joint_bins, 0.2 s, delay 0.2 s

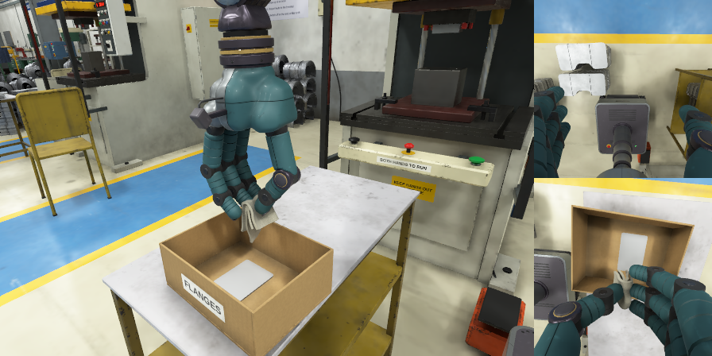R joints 22 44 -43 101 34 32 6, 424 -709 900, 0 1 -100, 8 -100 -1, 6, tips 0 -13 230, 37 23 235, 0 22 234, -37 23 235. L joints -38 50 -29 102 4 38 105, 653 -5 1032, 0 0 -100, 0 -100 0, 202, tips 0 120 232, 37 -117 234, 0 -117 234, -37 -117 234. Torso joints 222. Camera 814 -345 1169, -70 -60 -39, -64 77 -4

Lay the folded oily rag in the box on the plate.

127 131 126 124 129 133 136 0 128 128 128 128 128 128 128 128 128 128 128 128 128 128 128 128 128 128 128 255 128 128 128 128 128 128 128 128 128 128 128 128 128
